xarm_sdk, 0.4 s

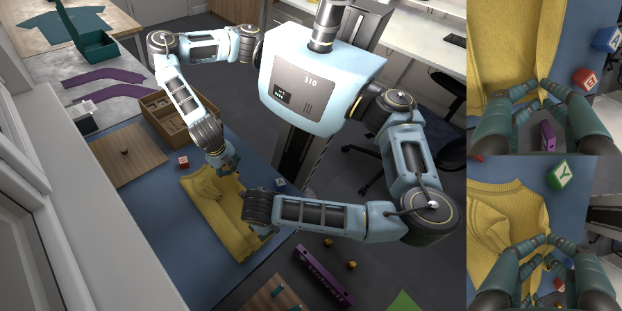R 349 -52 88, -34 4 -94, -93 11 34, 0, tips 18 -4 131, 19 12 131, -19 6 133, -19 -9 132. L 387 158 37, -36 4 -93, -92 11 37, 0, tips 18 0 131, 19 -15 130, -19 -12 130, -19 4 131. Base. Camera 690 259 716, -48 -41 -78, -69 73 4
right.set_servo_cartesian([349.3, -51.5, 88.0, 159.9, 0.0, -96.5])
right.set_gripper_position(0)
right.move_thumb(18.4, -3.6, 131.3)
right.move_index(18.6, 12.1, 131.2)
right.move_middle(-18.6, 6.5, 132.7)
right.move_ring(-18.6, -9.1, 132.0)
left.set_servo_cartesian([386.7, 157.7, 37.3, 158.5, 0.1, -96.7])
left.set_gripper_position(0)
left.move_thumb(18.4, 0.4, 130.8)
left.move_index(18.6, -15.3, 130.3)
left.move_middle(-18.6, -12.1, 130.0)
left.move_ring(-18.6, 4.4, 131.0)
base.move(0.0, 0.0, 0.0)

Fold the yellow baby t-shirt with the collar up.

right.set_servo_cartesian([386.6, -57.2, 80.4, 151.4, 0.2, -96.4])
right.move_thumb(18.4, 17.4, 118.8)
right.move_index(18.6, -19.3, 112.6)
right.move_middle(-18.6, -28.0, 109.2)
right.move_ring(-18.6, 23.9, 110.6)
left.set_servo_cartesian([397.8, 156.2, 36.3, 149.1, 0.0, -96.7])
left.move_thumb(18.4, -18.9, 118.3)
left.move_index(18.6, 13.7, 115.0)
left.move_middle(-18.6, 15.7, 113.9)
left.move_ring(-18.6, -24.9, 110.7)
